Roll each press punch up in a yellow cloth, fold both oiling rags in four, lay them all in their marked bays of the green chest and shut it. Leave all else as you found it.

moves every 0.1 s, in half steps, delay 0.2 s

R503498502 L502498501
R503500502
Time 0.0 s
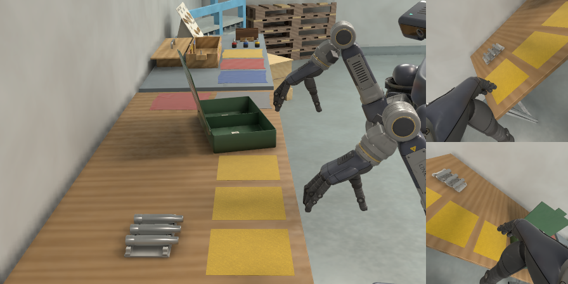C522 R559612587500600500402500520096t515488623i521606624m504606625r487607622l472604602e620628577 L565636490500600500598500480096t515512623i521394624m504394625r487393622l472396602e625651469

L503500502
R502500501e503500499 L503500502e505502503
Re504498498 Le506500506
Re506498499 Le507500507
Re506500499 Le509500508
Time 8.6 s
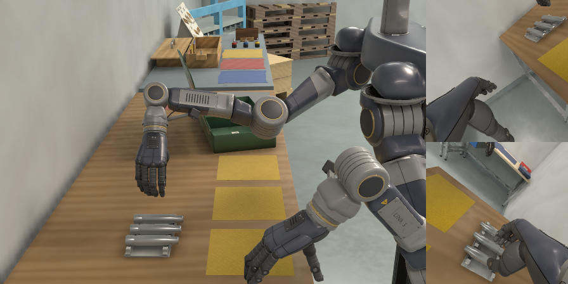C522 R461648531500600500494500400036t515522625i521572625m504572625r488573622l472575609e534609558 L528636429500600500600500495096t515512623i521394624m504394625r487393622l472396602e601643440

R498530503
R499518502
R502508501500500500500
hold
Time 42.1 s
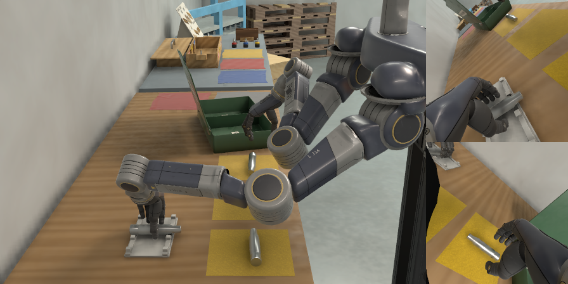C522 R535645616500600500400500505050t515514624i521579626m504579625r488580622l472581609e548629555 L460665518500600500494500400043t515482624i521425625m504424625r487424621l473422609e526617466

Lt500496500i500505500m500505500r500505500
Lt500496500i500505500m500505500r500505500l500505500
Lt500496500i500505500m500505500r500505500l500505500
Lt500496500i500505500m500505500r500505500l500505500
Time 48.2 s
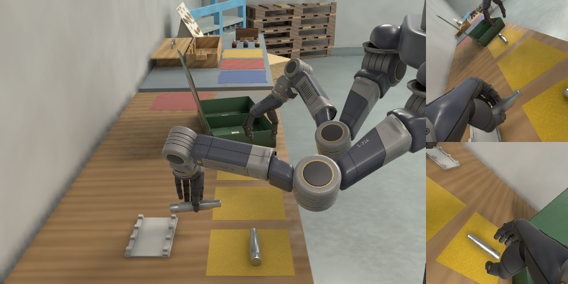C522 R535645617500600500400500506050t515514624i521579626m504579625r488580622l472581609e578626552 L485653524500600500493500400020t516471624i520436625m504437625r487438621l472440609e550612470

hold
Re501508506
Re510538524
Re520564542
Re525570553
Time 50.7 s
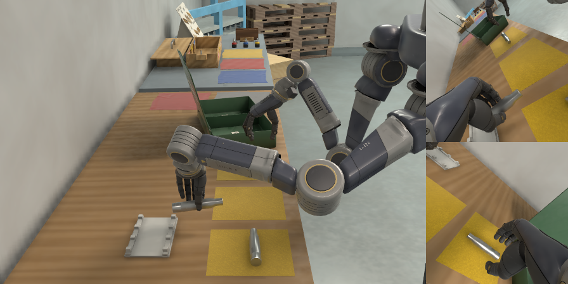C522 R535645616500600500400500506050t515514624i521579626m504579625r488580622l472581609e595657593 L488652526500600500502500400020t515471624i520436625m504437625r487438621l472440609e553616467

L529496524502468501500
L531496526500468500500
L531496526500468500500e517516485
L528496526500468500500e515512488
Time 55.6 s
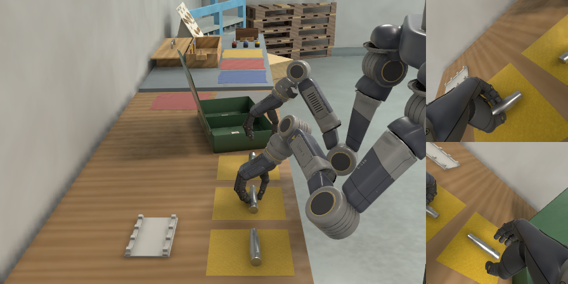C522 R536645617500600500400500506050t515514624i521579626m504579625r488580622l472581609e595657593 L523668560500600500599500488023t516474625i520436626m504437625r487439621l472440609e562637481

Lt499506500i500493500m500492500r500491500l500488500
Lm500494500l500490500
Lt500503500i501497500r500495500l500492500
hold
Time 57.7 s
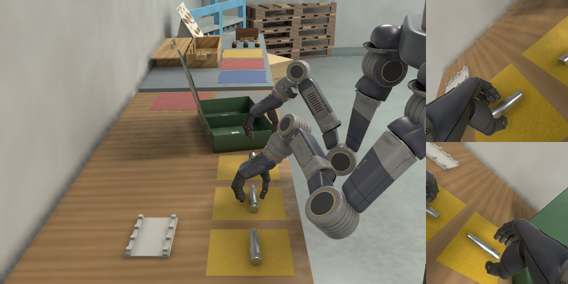C522 R535645617500600500400500506050t515514624i521579626m504579625r488580622l472581609e595657593 L523665560500600500599500488040t515481625i521426626m504426625r487425622l473423609e561637482

L506468499
L510466499
L523472498500498500500
L537482498500496500500e496494507
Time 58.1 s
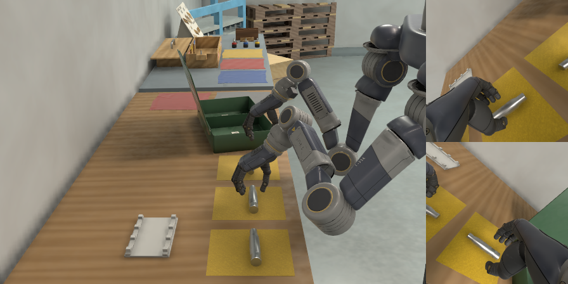C522 R535645617500600500400500506050t515514624i521579626m504579625r488580622l472581609e595657593 L524659560500600500599500488040t515481625i521426626m504426625r487425622l473423609e559635483

L544492498500494500500
L544498498
L542504499500496500500
L537508498500494500500
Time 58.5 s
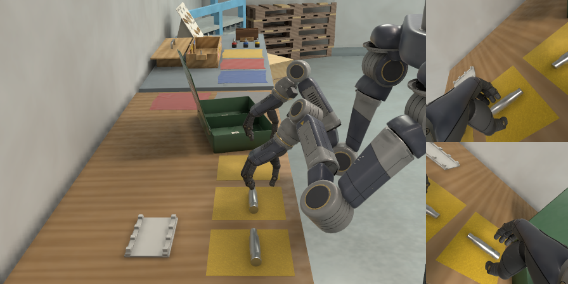C522 R536645617500600500400500506050t515514624i521579626m504579625r488580622l472581609e596657593 L533657560500600500600500491040t515481625i521426626m504426625r487425622l473423609e560635484

L530514498
L522518500
L511522498
L506522499
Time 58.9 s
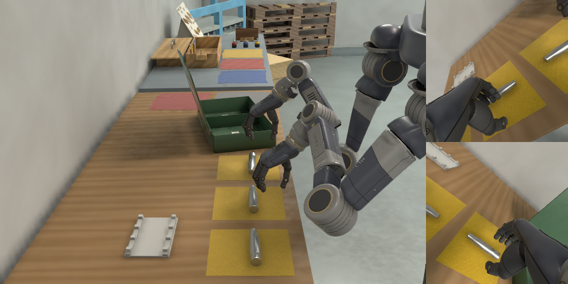C522 R535645617500600500400500506050t515514624i521579626m504579625r488580622l472581609e596657593 L539660560500600501600500494040t515481625i521426626m504426625r487425622l473423609e562638485

L503518499
L501516498
L501512498e498498496
L500508500e497496498
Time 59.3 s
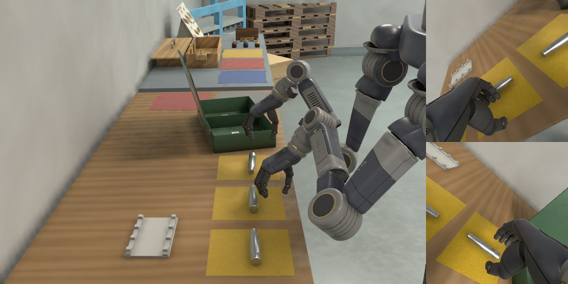C522 R535645617500600500400500506050t515514624i521579626m504579625r488580622l472581609e596657593 L539665559500600500600500494040t515481625i521426626m504426625r487425622l473423609e564640484

hold
L503500499
hold
hold
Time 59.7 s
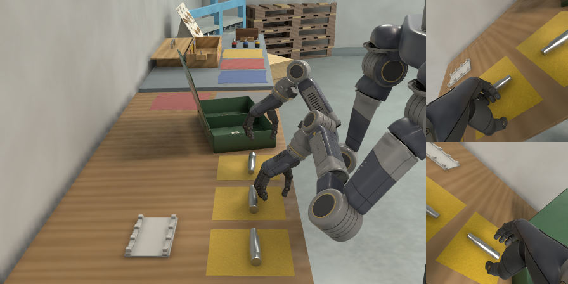C522 R535645617500600500400500506050t515514624i521579626m504579625r488580622l472581609e595657593 L539666560500600500600500494040t515481625i521426626m504426625r487425622l473423609e564640483

L501500498t500496500i500504500m500504500r500505500l500503500
L501502498499500502500t501494499i500503499m500501500l500504500
L503504499t501484497i500508498m500504499
L503506499t500497500i500502500m500501500
L503508499t500492498i500505499m500503499
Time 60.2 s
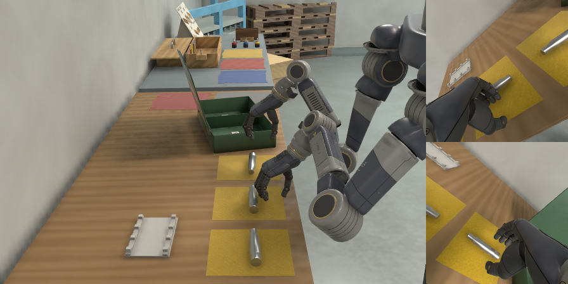C522 R535645617500600500400500506050t515514624i521579626m504579625r488580622l472581609e595657593 L539666559499600500600501494032t515476624i521429625m504428625r487429622l473427609e564640483

L501508498501500503500t499507502i500498501m500501501
L501508498t500506501
L504506498
L504504498
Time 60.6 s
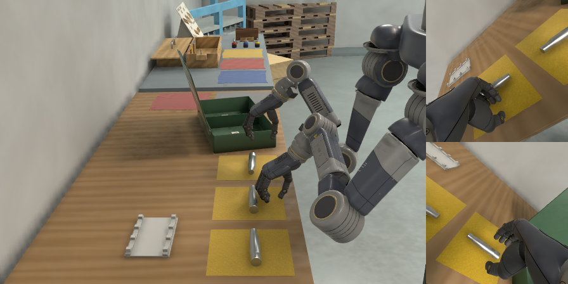C522 R535645617500600500400500506050t515514624i521579626m504579625r488580622l472581609e595657593 L539668559498600500600502494026t515472624i521432625m504430625r487430622l473427609e565641483

L503504499501500503500
hold
L503502499
hold
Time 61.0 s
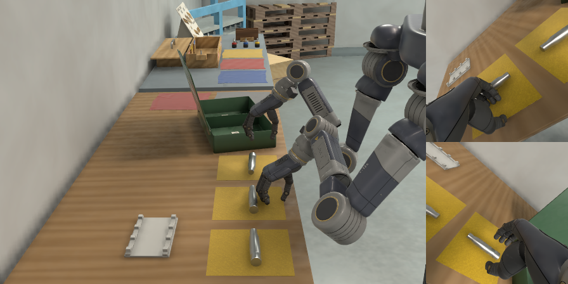C522 R535645617500600500400500506050t515514624i521579626m504579625r488580622l472581609e595657593 L540669559497600500600503494031t515476624i521431625m504430626r487430622l473427609e566641482

hold
L500500500
L500502500
hold
L500504500
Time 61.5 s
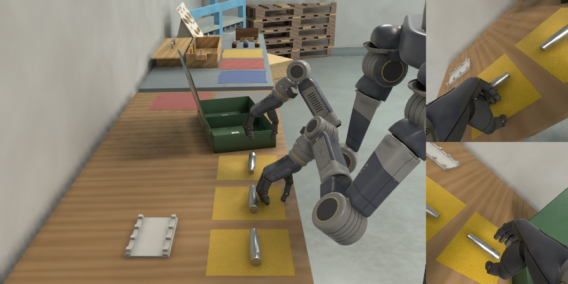C522 R536645617500600500400500506050t515514624i521579626m504579625r488580622l472581609e595657593 L539669559497600500600503494031t515477624i521431625m504430626r487430622l473427609e566641482

L498504499
hold
hold
L496504499t500495500i500504500m500505500r500505500l500503500
L493504500i500505500m500506500r500506500l500504500
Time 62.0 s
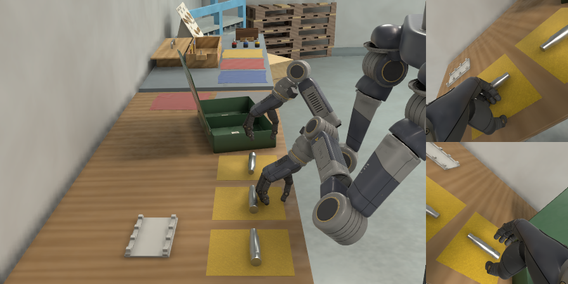C522 R536645617500600500400500506050t515514624i521579626m504579625r488580622l472581609e595657593 L539669559497600500600503494032t515477624i521431625m504430626r487430622l473427609e566641482

L494504498l500505500
Lt500494500l500504500
L498504499t500493499i500503499m500502499r500504500l500506500
Lt501481495i500509497m500505498r500506500l500507500
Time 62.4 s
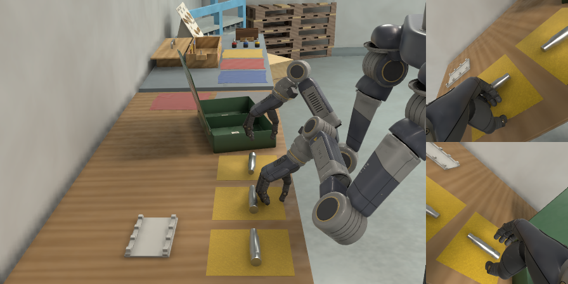C522 R536645617500600500400500506050t515514624i521579626m504579625r488580622l472581609e595657593 L538669559498600500600502494026t515476625i521435625m504436626r487436622l473433609e566641482

Lt503472491i500514496m500508497r500506500l500506500
hold
Lt501493497i500504499m500504499r500503500l500503500
Lt500503502i500501500m500501501r500503500l500503500
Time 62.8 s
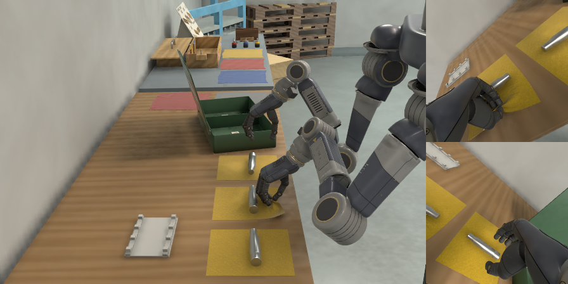C522 R535645617500600500400500506050t515514624i521579626m504579625r488580622l472581609e595657593 L538670559497600500600503494000t517454619i521446623m504443623r487442622l473440610e566641482

Lt499507504i500500501r500503500l500503500
Lt499507503i500499501m500499501l500503500
Lt500506502i500500501m500500501r500503500l500503500
Lt500504501i500499501
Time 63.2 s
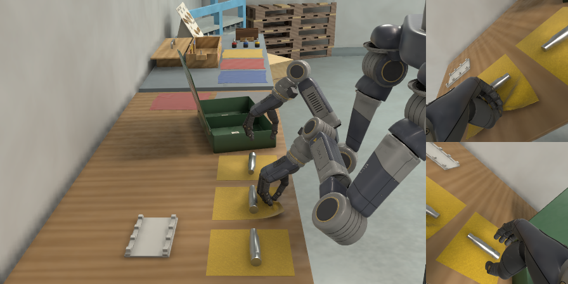C522 R535645617500600500400500506050t515514624i521579626m504579625r488580622l472581609e595657593 L538670559497600500600503494001t515461622i521445624m504444624r487446622l472444610e566641482

Lt500503501
Lt500502501l500501500
L498502499t500501501
L493502500
L493502500r500501500
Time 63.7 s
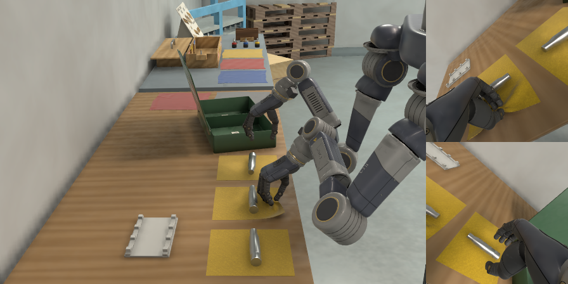C522 R536645617500600500400500506050t515514624i521579626m504579625r488580622l472581609e595657593 L538670559497600500600503494004t515464623i521445624m504445624r487448622l472446610e566641482

Ll500501500
Lt500499500
Li500497501m500497501r501493499l500495500
Li500499501m500500501r500497500l500497500
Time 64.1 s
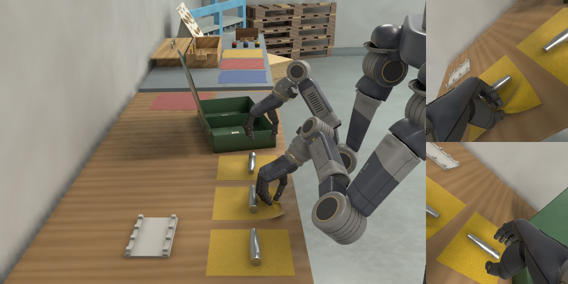C522 R536645617500600500400500506050t515514624i521579626m504579625r488580622l472581609e595657593 L537670559497600500600503494007t515466624i521444625m504444625r487449622l472447610e565641482

Lt500495500i500504500m500504500r500505500l500505500
L498504499i500505500m500505500r500505500l500506500
Lt500494500i500505500m500505500r500506499l501506499
L497504498t500493500i500505500m500505500r500503500
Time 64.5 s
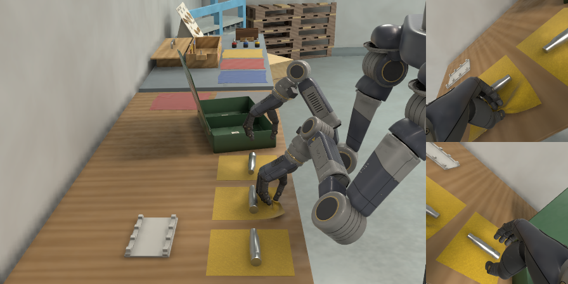C522 R536645617500600500400500506050t515514624i521579626m504579625r488580622l472581609e595657593 L537669560497600500600503494003t515465625i521446625m504447625r487450622l472449610e565641482

Lt500493500i500505499m500505500r500503500
Lt500492499i500505499m500504500
Lt500490499
Lt501486495i499505498m500503498
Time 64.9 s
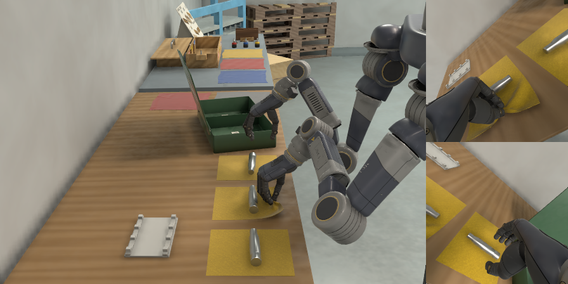C522 R536645617500600500400500506050t515514624i521579626m504579625r488580622l472581609e595657593 L536669560497600501600503494000t515462626i521451625m504451626r487453622l472451609e565641482

Lt502473489i499511495m501508496
Lt504460481i498517491m501511494
L500502500t505459481i497517492m501512494
L500498500i496515492
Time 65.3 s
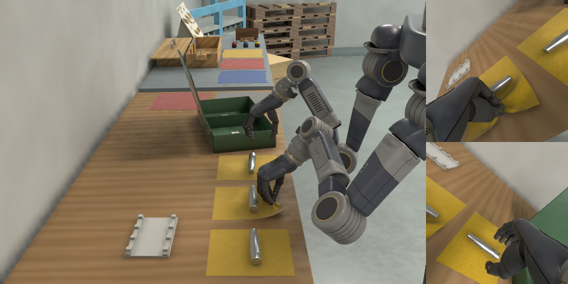C522 R536645617500600500400500506050t515514624i521579626m504579625r488580622l472581609e595657593 L536669559497600500600503494000t515460626i523455624m505451626r487453622l472451609e565641482

L498494499i497517491
L498488499t507465482
L498484499
L497482501
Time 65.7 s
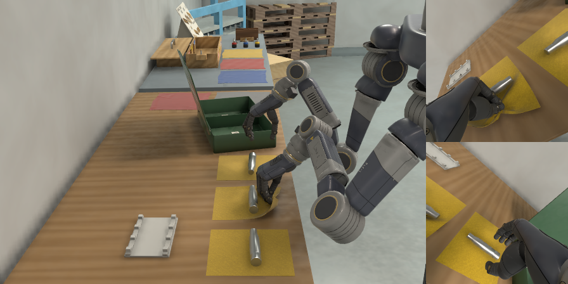C522 R535645617500600500400500506050t515514624i521579626m504579625r488580622l472581609e595657593 L536668560497600500600503494000t512451624i521453625m503453626r487453622l472451609e565640482

L496482499
L496484499
L496488499t502506501i499497501m501497500r500496500l500496500
L496490499
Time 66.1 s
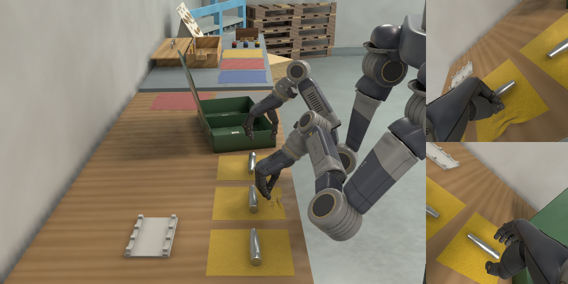C522 R535645617500600500400500506050t515514624i521579626m504579625r488580622l472581609e595657593 L534664560497600500600503494000t513451623i522453625m503453626r487453622l472451609e563639483

L496490499
L498492499
L500494500t503499500i500503499m501500499e493492500
Lt503498499
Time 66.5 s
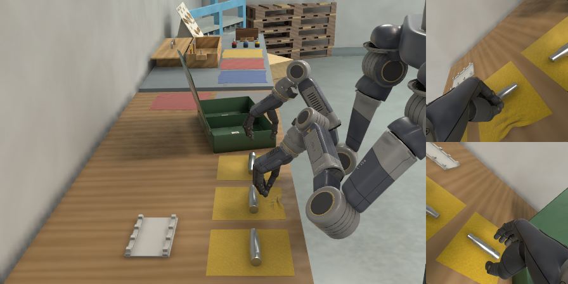C522 R535645617500600500400500506050t515514624i521579626m504579625r488580622l472581609e595657593 L533663560497600500600503494000t513453623i521449626m503450626r487449622l472447609e562638483

Lt503496498i499504498m501501498
Lt503492497i499507497m500503498
Lt504483492i498512495m500505497
Lt505478489i498514493m501507496
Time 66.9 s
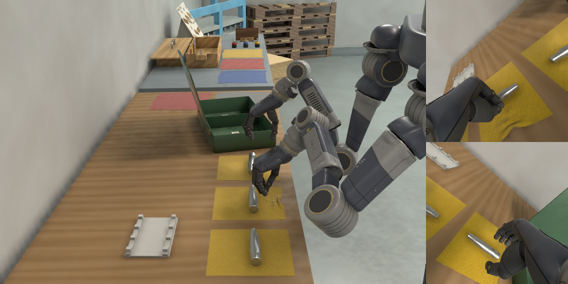C522 R535645617500600500400500506050t515514624i521579626m504579625r488580622l472581609e595657593 L533662560497600500600503494000t513451622i521451625m503450625r487449622l472447609e561637483

Lt505484492i498511495m501506497
Lm501506497
Lt505481490i499512494m501507496
Lt505481491i499512495
Lt505481490
Lt504481490
